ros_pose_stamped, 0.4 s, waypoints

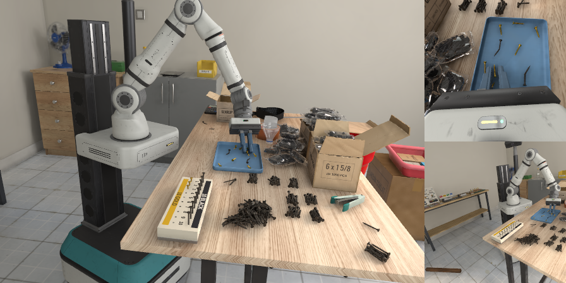R 542 93 20, 44 -55 -71, -79 -62 0, 12. Base. Camera 969 -876 412, -48 81 -33, 85 52 4
pose: {position: {x: 0.5417, y: 0.0930, z: 0.0199}, orientation: {x: 0.832, y: -0.404, z: 0.343, w: 0.166}}
gripper: {position: 0.0124}
base: {forward: 0.0000, left: 0.0000, turn_left: 0.000}

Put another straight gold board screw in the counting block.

pose: {position: {x: 0.5418, y: 0.0931, z: 0.0194}, orientation: {x: 0.832, y: -0.403, z: 0.343, w: 0.166}}
gripper: {position: 0.0004}
base: {forward: -0.0002, left: 0.0000, turn_left: 0.000}
